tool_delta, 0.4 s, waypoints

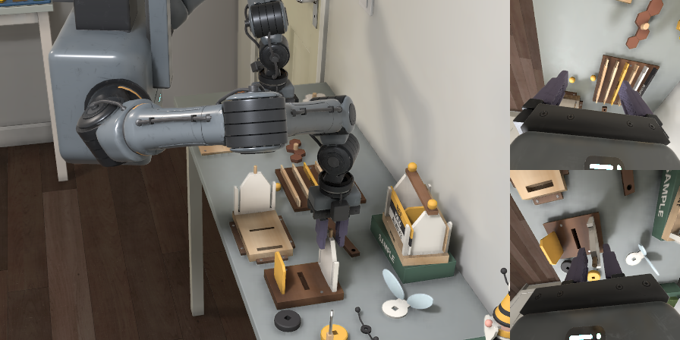R 174 1045 1392, -1 100 0, 97 1 24, 30. L 59 1023 1802, 0 100 0, 97 0 25, 94. Base. Camera 1165, 1 53 85, 100 -2 0

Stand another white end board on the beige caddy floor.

R500500503500500500470 L500500500 B500501500
